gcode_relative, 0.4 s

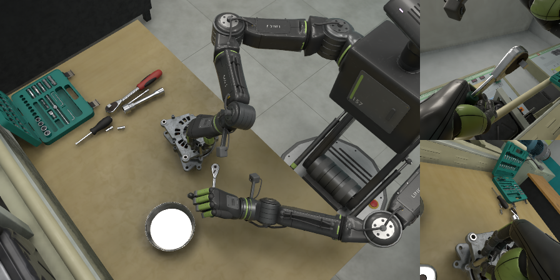R 524 -269 895, 2 0 -100, 54 -84 1, 6, tips 15 36 124, 24 58 125, 6 57 125, -10 40 66, -21 39 59. L 665 -146 913, 74 -58 -34, -21 28 -94, 0, tips 26 -67 106, 21 -44 62, 5 -40 64, -10 -36 59, -18 -33 50. Camera 855 181 1968, -30 -37 -88, -76 65 -1

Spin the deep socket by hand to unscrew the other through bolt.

T1 G91 G1 X0.1 Y0.1 Z-0.7 A0.1 B0.1 C13.0 S0.0
T1 M100 (thumb) 0.2 4.5 -1.3
T1 M100 (index) 0.1 -3.8 -1.0
T1 M100 (middle) 0.0 -3.6 -1.2
T1 M100 (ring) -0.1 -0.1 -2.7
T1 M100 (little) -0.8 0.3 -2.8
